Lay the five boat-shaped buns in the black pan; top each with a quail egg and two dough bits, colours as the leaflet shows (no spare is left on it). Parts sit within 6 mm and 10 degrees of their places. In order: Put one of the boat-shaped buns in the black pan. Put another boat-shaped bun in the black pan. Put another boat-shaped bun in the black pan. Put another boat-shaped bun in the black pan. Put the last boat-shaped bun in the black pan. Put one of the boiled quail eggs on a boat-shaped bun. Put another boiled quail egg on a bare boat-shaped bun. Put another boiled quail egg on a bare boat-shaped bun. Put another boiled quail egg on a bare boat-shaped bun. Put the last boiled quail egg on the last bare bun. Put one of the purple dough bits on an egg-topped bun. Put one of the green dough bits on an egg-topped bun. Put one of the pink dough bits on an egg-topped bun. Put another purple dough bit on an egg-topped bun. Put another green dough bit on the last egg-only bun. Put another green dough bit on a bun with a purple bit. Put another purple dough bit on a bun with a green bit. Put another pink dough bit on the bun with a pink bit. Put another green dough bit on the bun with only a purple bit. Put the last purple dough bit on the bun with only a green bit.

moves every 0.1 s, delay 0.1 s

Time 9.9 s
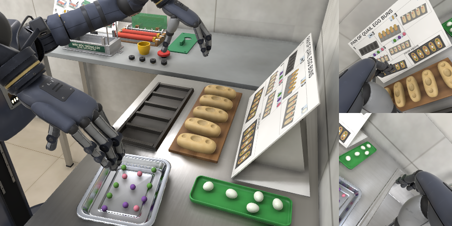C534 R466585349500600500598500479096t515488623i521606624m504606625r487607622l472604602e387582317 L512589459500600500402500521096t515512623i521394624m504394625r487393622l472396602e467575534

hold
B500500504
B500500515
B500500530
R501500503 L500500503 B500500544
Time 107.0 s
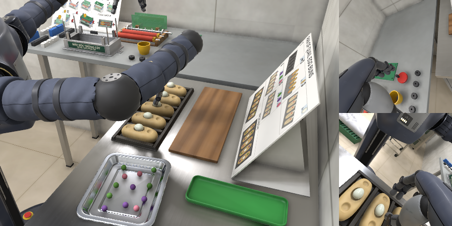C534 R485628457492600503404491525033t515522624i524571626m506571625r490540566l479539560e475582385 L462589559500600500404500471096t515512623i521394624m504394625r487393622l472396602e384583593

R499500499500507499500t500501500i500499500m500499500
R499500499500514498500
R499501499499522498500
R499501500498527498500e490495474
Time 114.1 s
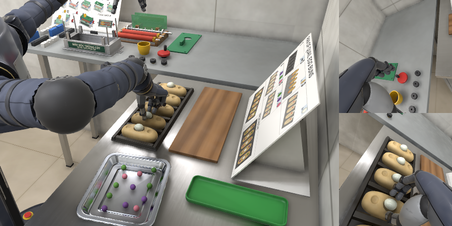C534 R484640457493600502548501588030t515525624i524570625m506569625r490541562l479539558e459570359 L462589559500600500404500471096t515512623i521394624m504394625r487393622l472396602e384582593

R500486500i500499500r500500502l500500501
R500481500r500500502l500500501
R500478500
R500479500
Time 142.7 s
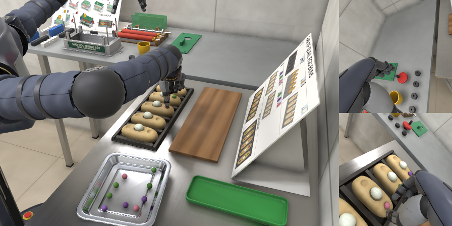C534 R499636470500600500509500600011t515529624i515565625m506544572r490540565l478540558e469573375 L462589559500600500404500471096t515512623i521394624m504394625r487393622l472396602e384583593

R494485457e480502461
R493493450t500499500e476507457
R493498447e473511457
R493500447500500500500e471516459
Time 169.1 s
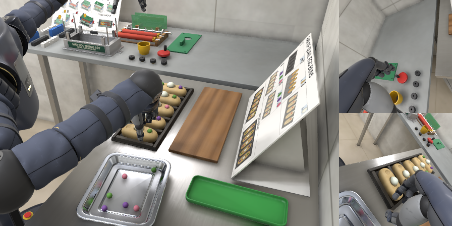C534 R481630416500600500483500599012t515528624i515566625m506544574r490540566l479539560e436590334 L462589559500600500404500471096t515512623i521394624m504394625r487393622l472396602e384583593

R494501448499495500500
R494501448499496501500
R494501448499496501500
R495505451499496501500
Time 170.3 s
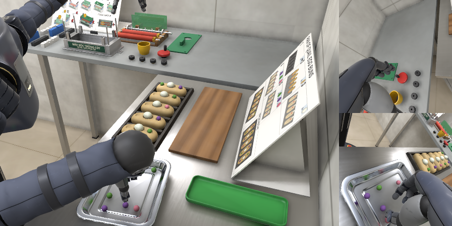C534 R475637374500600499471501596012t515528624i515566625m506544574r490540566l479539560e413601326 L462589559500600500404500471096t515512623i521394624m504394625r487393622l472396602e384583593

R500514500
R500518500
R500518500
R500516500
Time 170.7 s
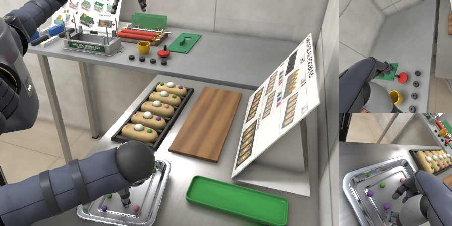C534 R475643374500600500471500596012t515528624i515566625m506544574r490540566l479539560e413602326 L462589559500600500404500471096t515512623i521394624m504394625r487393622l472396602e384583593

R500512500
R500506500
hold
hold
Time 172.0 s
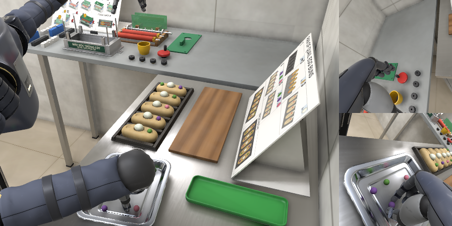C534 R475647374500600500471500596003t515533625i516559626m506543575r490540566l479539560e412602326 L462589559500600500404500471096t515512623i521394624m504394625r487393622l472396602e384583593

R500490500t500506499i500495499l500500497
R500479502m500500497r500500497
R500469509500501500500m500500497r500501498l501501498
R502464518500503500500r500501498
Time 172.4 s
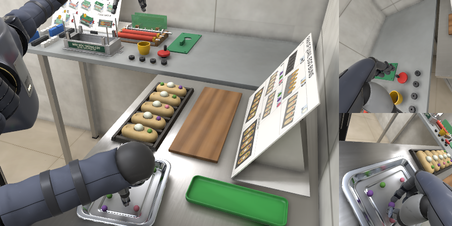C534 R475641375500600500471500596001t515535624i516558626m506544571r490540563l479539557e413601326 L462589559500600500404500471096t515512623i521394624m504394625r487393622l472396602e384583593

R503471531500504500500m500500498l500501499
R504482543500504501500
R505492549500505501500
R505498551501505500500
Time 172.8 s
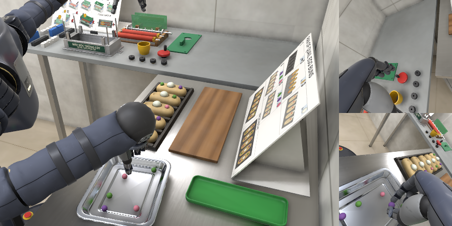C534 R477630390500600500477500597001t515535625i516558626m506544569r490541561l478540555e419598327 L462589559500600500404500471096t515512623i521394624m504394625r487393622l472396602e384583593

R505500551501505499500
R505500551501505499500
R505500552501504500500e531483517
R506500552500504500500e533481520
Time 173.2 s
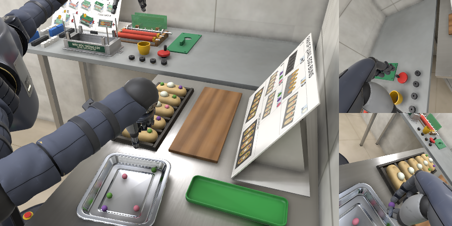C534 R479630413500600500484500599001t515535625i516558626m506544569r490541561l478540555e431592332 L462589559500600500404500471096t515512623i521394624m504394625r487393622l472396602e384583593

R506500551500505499500e532480523
R505501551501505499500
R505500551501505499500
R506500551501505500500
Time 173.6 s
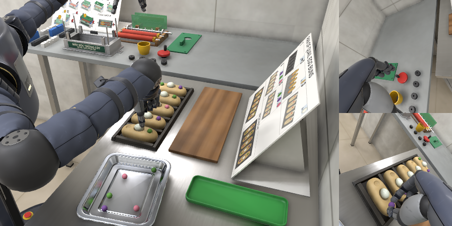C534 R482630435500600500491500600001t515535625i516558626m506544569r490541561l478540555e446584342 L462589559500600500404500471096t515512623i521394624m504394625r487393622l472396602e384583593

R506500551501505500500e530484536
R506501551501505499500e527482538
R506500551500505499500e525483541
R505500551500505499500e523486543
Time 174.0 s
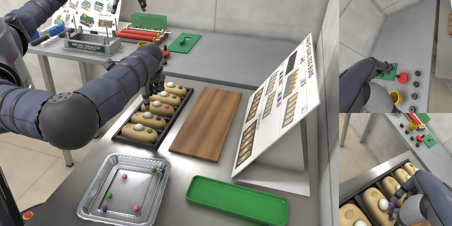C534 R484630458499600500498500600001t515535625i516558626m506544569r490541561l478540555e460576357 L462589559500600500404500471096t515512623i521394624m504394625r487393622l472396602e384582593

R506500551501505499500e520487545
R506500551501504499500e517488546
R506502548501504499500e514491545
R505503544501504499500e510493542
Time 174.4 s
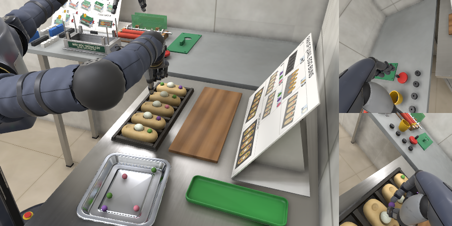C534 R487630480500600500504500600001t515535625i516558626m506544569r490541561l478540555e469571377 L462589559500600500404500471096t515512623i521394624m504394625r487393622l472396602e384583593

R504506532500504500500
R503508520
R503506509501501499500t502504499r500501499
hold
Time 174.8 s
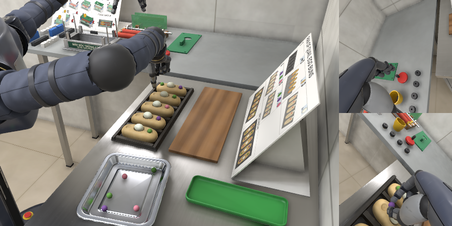C534 R488633493499600500508500600001t515535625i516558626m506544569r490541561l478540555e473569392 L462589559500600500404500471096t515512623i521394624m504394625r487393622l472396602e384583593

R500500500
hold
R500501500
R500508500
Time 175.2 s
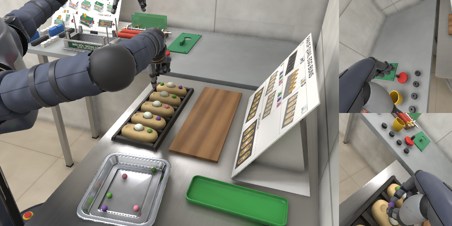C534 R488633493500600500509500600001t516535625i516558626m506544569r490542561l478540555e473569392 L462589559500600500404500471096t515512623i521394624m504394625r487393622l472396602e384583593

R500515501
R499516501
R499513500
R499507500
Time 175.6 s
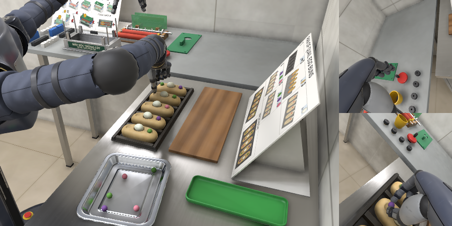C534 R488639494500600500509500600001t516535625i516558626m506544569r490542561l478540555e474572393 L462589559500600500404500471096t515512623i521394624m504394625r487393622l472396602e384583593

R500502500
hold
R500500500
Rt500503499i501497499
Rt500501500i500499500
Rt500499500i500501500
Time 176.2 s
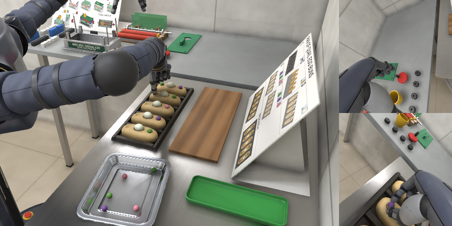C534 R488640494500600500509500600001t516535625i516558626m506544569r490542561l478540555e474572393 L462589559500600500404500471096t515512623i521394624m504394625r487393622l472396602e384583593

Rt500498500i499502500
Rt500497500i499504500
Rt500496500i499505500
Rt500495500i499507500m500500502r500500502l500500502
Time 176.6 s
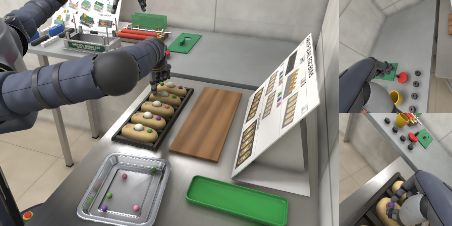C534 R488640494500600500509500600004t515532625i516559626m506544569r490542561l478540555e474572393 L462589559500600500404500471096t515512623i521394624m504394625r487393622l472396602e384583593

Rt500497500m500499503r500498503l501499503
Ri500503500m500499504r500498503
Rr500499503l501499502
Rm500500502
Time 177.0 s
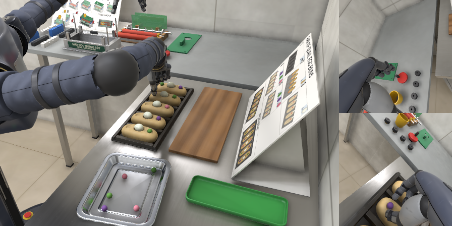C534 R488640494500600500509500600011t515528625i515566626m506543572r490540563l479539558e474572393 L462589559500600500404500471096t515512623i521394624m504394625r487393622l472396602e384583593

Rl500500501
R500498499r500500501
R500489497e497491498
R499479492e495488492
R496477477m500500501
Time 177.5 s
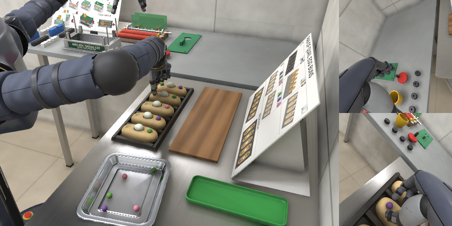C534 R488638493500600500509500600012t515528625i515566626m506543574r490540565l479539559e474571393 L463589559500600500404500471096t515512623i521394624m504394625r487393622l472396602e384583593

R493482461499499500500
R492489450500498501500
R492496446500498501500e482507449
R492500445499498500500e478509448
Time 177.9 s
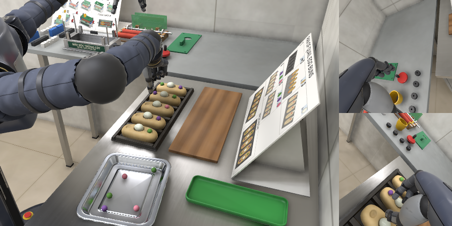C534 R486630478500600500507500600011t515528625i515566626m506543574r490540566l479539559e469570377 L462589559500600500404500471096t515512623i521394624m504394625r487393622l472396602e384583593

R491500446499498500500e475513450
R491500446499498501500e472516452
R491501445499498501500e468518453
R492501444499498501500e465519457
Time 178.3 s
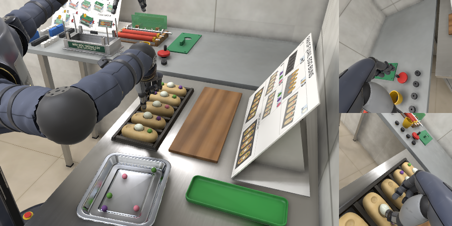C534 R481630454500600500505500600012t515528625i515566626m506543574r490540566l479539559e458575355 L462589559500600500404500471096t515512623i521394624m504394625r487393622l472396602e384583593

R491500444499498501500
R491500445499497500500
R492500446
R492501445499498501500
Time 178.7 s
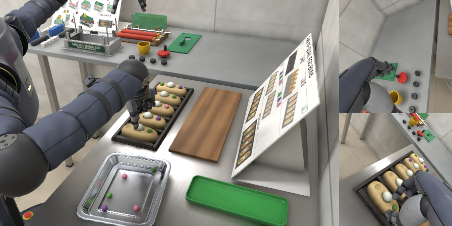C534 R477630430501600500502500600012t515528625i515566626m506543574r490540566l479539559e440585337 L462589559500600500404500471096t515512623i521394624m504394625r487393622l472396602e384583593

R491502445499498501500
R492505448499498501500
R493509453499498501500
R495515468
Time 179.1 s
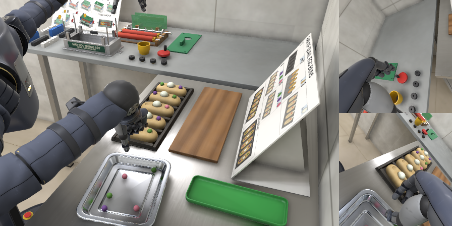C534 R473631407500600500499500600012t515528625i515566626m506543574r490540566l479539559e422597328 L462589559500600500404500471096t515512623i521394624m504394625r487393622l472396602e384583593

R498518483499499501500
R500513494
hold
R500500500
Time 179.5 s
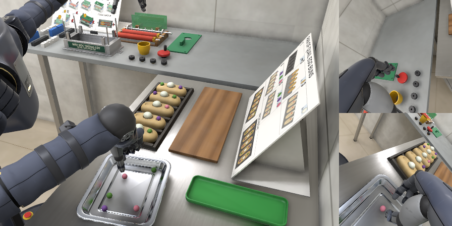C534 R472637398499600500497500600012t515528625i515566626m506543574r490540566l479539559e415601326 L462589559500600500404500471096t515512623i521394624m504394625r487393622l472396602e384583593

hold
hold
hold
R500511500500500499500
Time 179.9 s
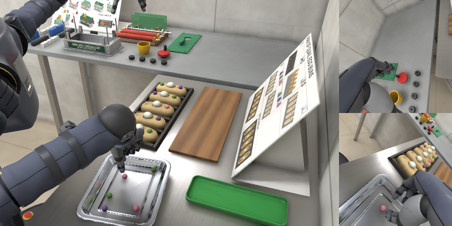C534 R472637398499600499497501600012t515528625i515566626m506543574r490540566l479539559e415601326 L462589559500600500404500471096t515512623i521394624m504394625r487393622l472396602e384583593

R500522500e496506500
R500524499501500500500
R501519499
R500512500
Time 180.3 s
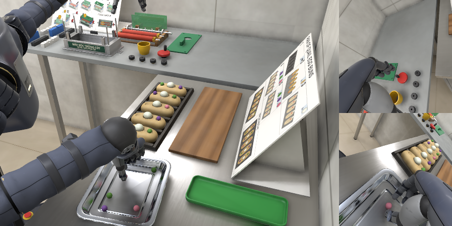C534 R472645397500600500497500600012t515528625i515566626m506543574r490540566l479539559e414603326 L462589559500600500404500471096t515512623i521394624m504394625r487393622l472396602e384583593

hold
hold
hold
Rt499505500i500494500
Rt500506500i501493500
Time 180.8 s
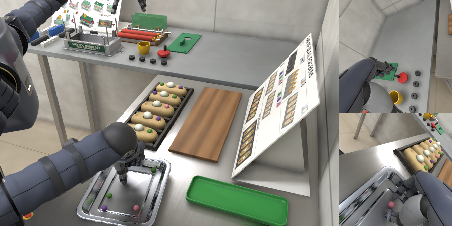C534 R472647398500600500497500600011t515528625i515566626m506543574r490540566l479539559e414603326 L462589559500600500404500471096t515512623i521394624m504394625r487393622l472396602e384583593

Rt500506500i501492500
Rt500506499i501492499
Rt500502499i500497499
Rt500505498i500494498m500500498r500501499l500500499
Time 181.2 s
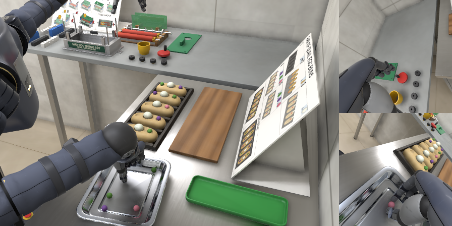C534 R472647398500600500497500600002t515533625i516559626m506543574r490540566l479539559e413603326 L462589559500600500404500471096t515512623i521394624m504394625r487393622l472396602e384583593

R500498500m500500497r500501498l500500498
R500489500t501506499r500500497l501500497
R500477502m500500497r500500497
R501467511
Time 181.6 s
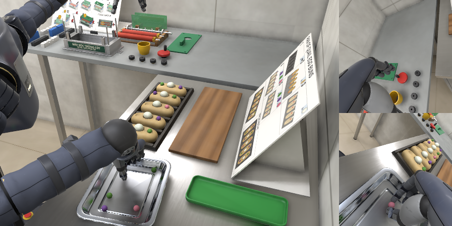C534 R472644398500600500497500600002t515534624i516558626m506543572r490540563l479539557e414603326 L462589559500600500404500471096t515512623i521394624m504394625r487393622l472396602e384583593

R503463522m500500497r500501498l500501499
R505472536
R506485547
R506494553
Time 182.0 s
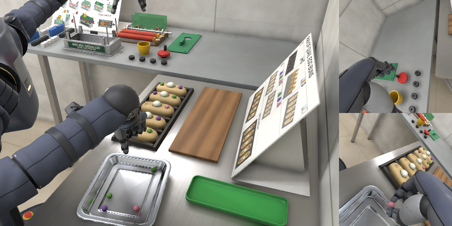C534 R474631410500600500497500600001t516534625i516558626m506543569r490541561l479540556e422597328 L462589559500600500404500471096t515512623i521394624m504394625r487393622l472396602e384583593

R506499554
R506500554e540471527
R506500554
R506500554500500499500
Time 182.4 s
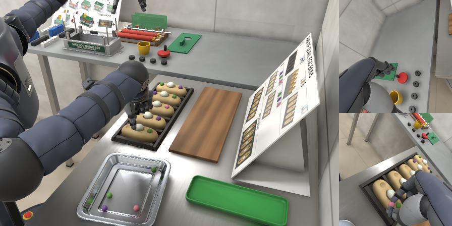C534 R477630433500600499497501600001t516534625i516558626m506543569r490541561l479540556e441585338 L462589559500600500404500471096t515512623i521394624m504394625r487393622l472396602e384583593

R507501554
R507501554t499505498l500500499
R507501553e530483545
R506501551501500499500e525485545
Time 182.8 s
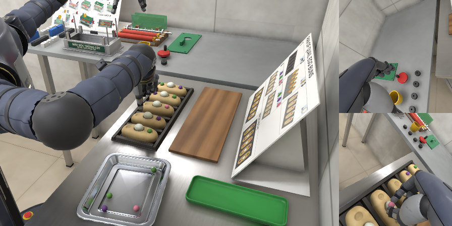C534 R480630457500600499497501600001t515534624i516558626m506543569r490541561l479540555e458575356 L462589559500600500404500471096t515512623i521394624m504394625r487393622l472396602e384583593

R506503547e521490543
R505507536e515495533
R503509523
R502506510
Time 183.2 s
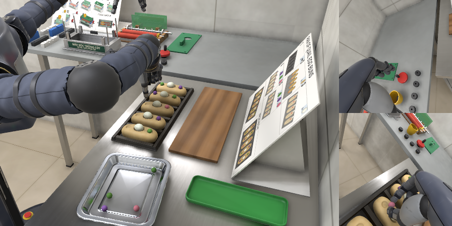C534 R482632475500600499496501600001t515534624i516558626m506543569r490541561l479540555e468570374 L462589559500600500404500471096t515512623i521394624m504394625r487393622l472396602e384583593

R501502502
hold
hold
R500508500501500500500
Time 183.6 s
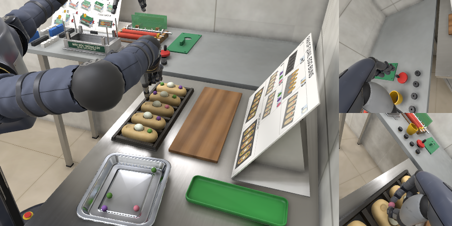C534 R482633477501600500497500600001t515534624i516558626m506543569r490541561l479540555e469571377 L462589559500600500404500471096t515512623i521394624m504394625r487393622l472396602e384583593

R499515500
R499516500
R500513500
R499508500
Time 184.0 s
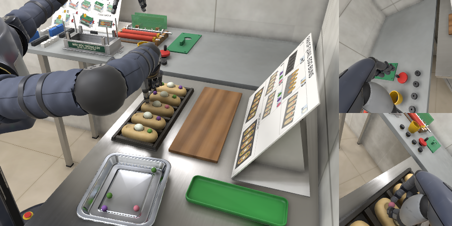C534 R482639477500600500497500600001t515534624i516558626m506543569r490541561l479540555e470573377 L462589559500600500404500471096t515512623i521394624m504394625r487393622l472396602e384583593

hold
hold
hold
R500500500500500501500t500502499i500497499
Rt501500500i500499500
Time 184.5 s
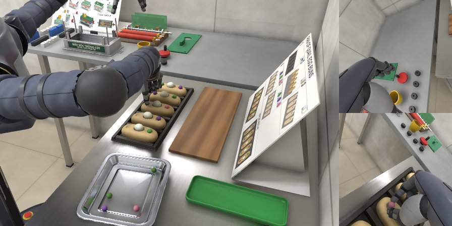C534 R482640477500600500497500600001t515534624i516558626m506543569r490541561l479540555e470574377 L462589559500600500404500471096t515512623i521394624m504394625r487393622l472396602e384583593

Rt500499500i500502500
Rt500498500i500503500
Rt500496500i500504500
Rt500494500i499507500m500500501r500500501l500500501
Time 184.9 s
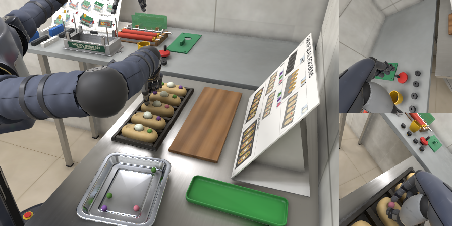C534 R482640477500600500497500600004t515532624i516560626m506543569r490541561l479540555e470574377 L462589559500600500404500471096t515512623i521394624m504394625r487393622l472396602e384583593

Rt500497500m500500502r500500502l500499502
Rr500499503l500499504
Ri500501500m500500502r500499503l501499503
Rm500500502
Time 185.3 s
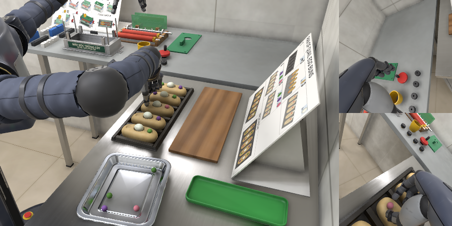C534 R482640477500600500497500600011t515528624i515566626m506543570r490541563l478539558e470574377 L462589559500600500404500471096t515512623i521394624m504394625r487393622l472396602e384583593

R500494498m500500502r500500502l500500501
R500483496m500500502e496492497
R497477486500498500500m500500502e491492485
R494478469500494500500e486499470
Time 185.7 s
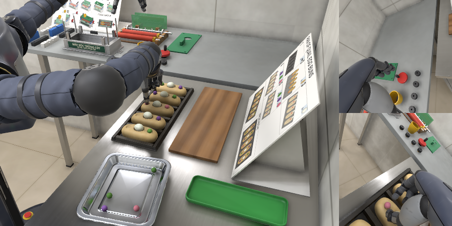C534 R482635475500600500496500600011t515529624i515566626m507543573r491540565l478539559e469573376 L463589559500600500404500471096t515512623i521394624m504394625r487393622l472396602e384583593

R492485455500492500500t500499500
R492493448500492500500
R491499445499492500500
R490500445499492501500e470515458
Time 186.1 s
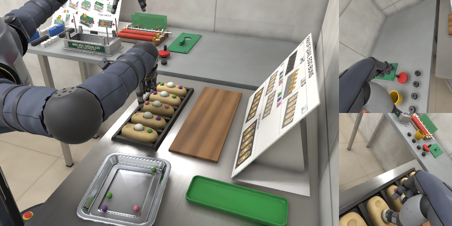C534 R478630456500600501485499599012t515528624i515566626m507543574r490540566l478539559e461575360 L462589559500600500404500471096t515512623i521394624m504394625r487393622l472396602e384583593

R490500446499491501500
R490500446499491500500
R491501445499491500500
R491501445499492501500
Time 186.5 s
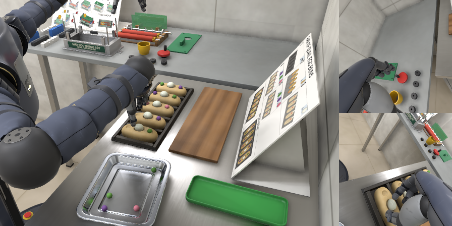C534 R474630432501600500473500596012t515528624i515566626m507543574r490540566l478539559e447583342 L462589559500600500404500471096t515512623i521394624m504394625r487393622l472396602e384583593

R491501445499492501500
R491500446499491501500
R491500445499491501500
R491501445499492501500
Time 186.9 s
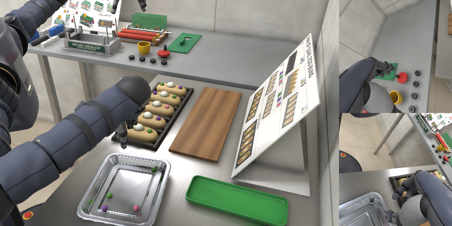C534 R469630408500600501461500592012t515528624i515566626m507543574r490540566l478539559e431592332 L462589559500600500404500471096t515512623i521394624m504394625r487393622l472396602e384583593

R491503447499492501500
R492507450499492500500
R494513460499493500500e480514496
R496518476499494501500
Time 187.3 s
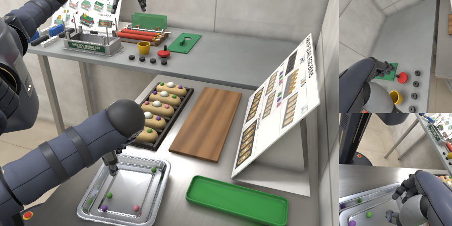C534 R465632386500600501451499587012t515528624i515566626m507543574r490540566l478539559e417599326 L462589559500600500404500471096t515512623i521394624m504394625r487393622l472396602e384583593

R498516490
R499508497
hold
R500500500
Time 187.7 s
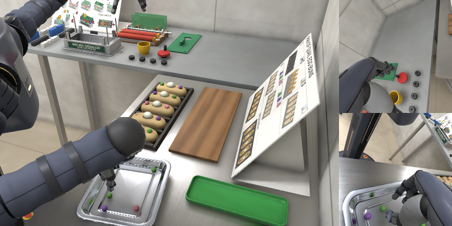C534 R464637382499600500447499585012t515528624i515566626m507543574r490540566l478539559e414602326 L462589559500600500404500471096t515512623i521394624m504394625r487393622l472396602e384583593

hold
hold
R501507500
R501514500500500499500
R500517500
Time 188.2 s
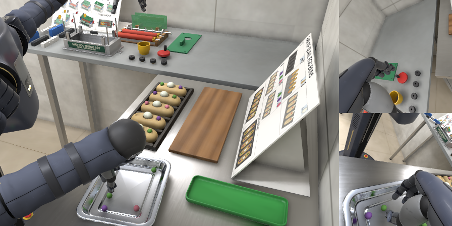C534 R464639382499600500447500585012t515528624i515566626m507543574r490540566l478539559e414602326 L462589559500600500404500471096t515512623i521394624m504394625r487393622l472396602e384583593

R499518500
R500516500
R500512500
hold
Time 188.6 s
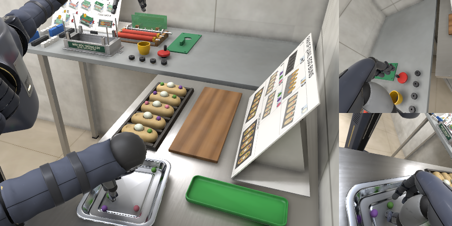C534 R464647382500600500447500585012t515528624i515566626m507543574r490540566l478539559e413602326 L462589559500600500404500471096t515512623i521394624m504394625r487393622l472396602e384583593

R500501499
hold
R500500500
Rt500504500i500494500
Rt500505500
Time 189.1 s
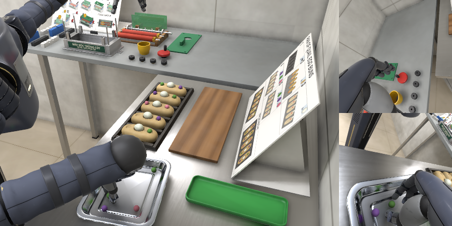C534 R464647381500600500447500585012t515528624i515566626m507543574r490540566l478539559e412602326 L462589559500600500404500471096t515512623i521394624m504394625r487393622l472396602e384583593

Ri500493499
Rt500504500i501493499
Rt500504500i501494500
Rt500500499i500499500
